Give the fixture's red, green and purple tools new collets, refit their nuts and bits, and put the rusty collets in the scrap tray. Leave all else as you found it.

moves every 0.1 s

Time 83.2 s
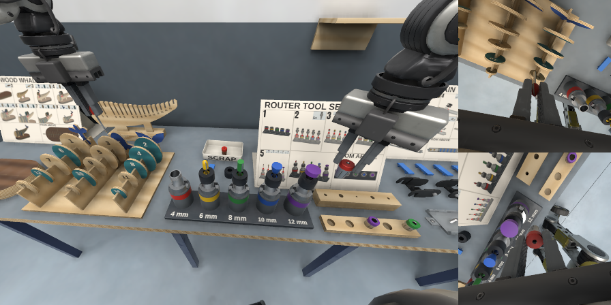C542 R554560304500600500567500426024e619528275 L412551341500600500599500513010e396514273

R445497509
R445497509
R445498509
R445497509
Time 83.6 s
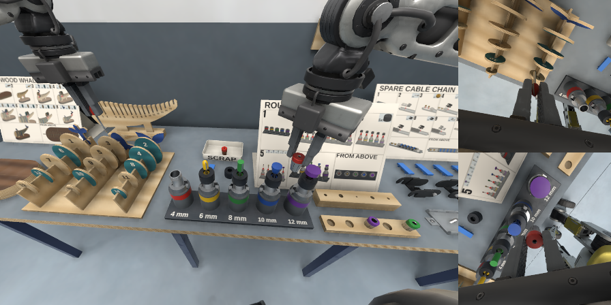C542 R531559308501600500567499425024e604516293 L412552341500600500599500513010e396514273

R445497509e452481532
R445497509e451482527
R445498510e449486523
R445498510e448489519
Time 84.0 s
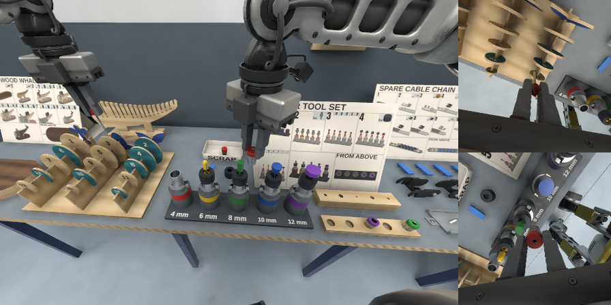C542 R508558311501600500567499425024e582509306 L412552341500600500599500513010e396514273

R445498510e448492516
R445497509e447494512
R445497509e447496508
R445498510e447498504
